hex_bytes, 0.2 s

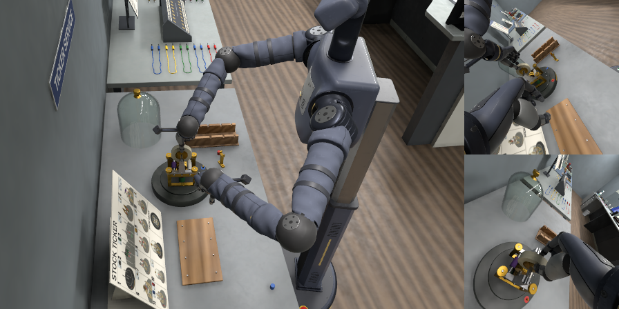R -108 1099 1147, 0 100 1, -15 -1 99, 4, tips 16 34 124, 16 62 125, 6 45 63, -10 43 56, -22 42 51. L 11 1069 887, 0 100 0, 16 0 -99, 15, tips 15 -25 124, 15 -68 126, 6 -43 74, -10 -40 66, -21 -39 60. Base. Camera 1311, 5 70 71, 100 -8 0

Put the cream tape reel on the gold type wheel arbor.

8037FE832800800800FFF800800800800800800800800800800800800800800800800800800800800800D7E800800800800800800800800800800800800800800800800800800
